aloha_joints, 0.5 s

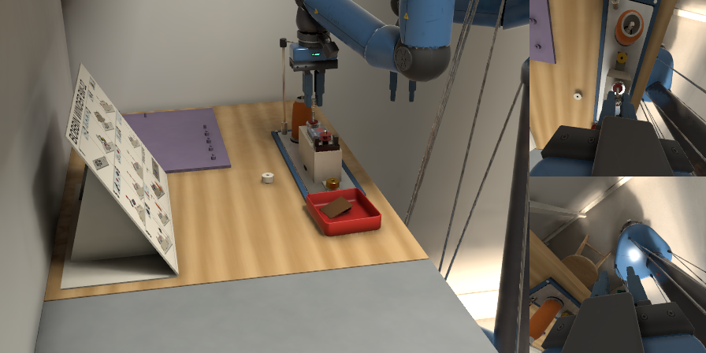R joints -10 -28 121 0 -93 80, 258 -186 911, 0 0 -100, -94 -34 0, 33. L joints -25 -6 113 0 -107 -25, 361 82 964, 0 0 -100, -77 -64 0, 13. Torso joints 831. Base. Camera -351 1471 1480, 47 -78 -41, -86 -51 -3
[-0.442, -0.112, 1.980, 0.002, -1.864, -0.430, 0.14, -0.169, -0.492, 2.108, -0.002, -1.616, 1.392, 0.35, 0.831, 0.000, 0.000, 0.000]

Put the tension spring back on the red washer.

[-0.441, -0.115, 1.952, 0.002, -1.833, -0.431, 0.10, -0.169, -0.491, 2.107, -0.002, -1.616, 1.393, 0.35, 0.831, 0.000, 0.000, 0.000]
